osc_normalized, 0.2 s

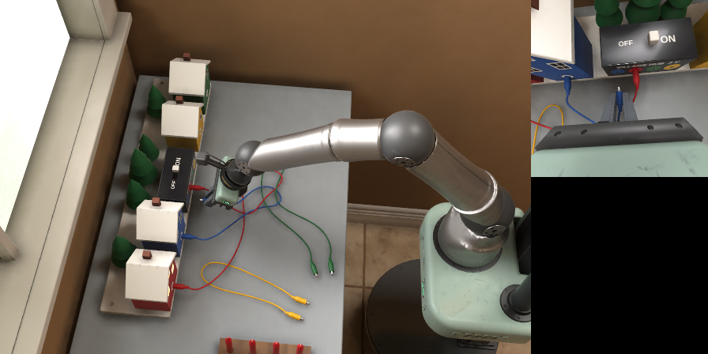R 665 -30 59, 48 0 -88, -1 -100 0, 11. Camera 463 724 1441, 5 -51 -86, -100 -9 0

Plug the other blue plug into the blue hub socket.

[-0.001, 0.002, -0.014, 0.000, 0.000, 0.000, 1.00]
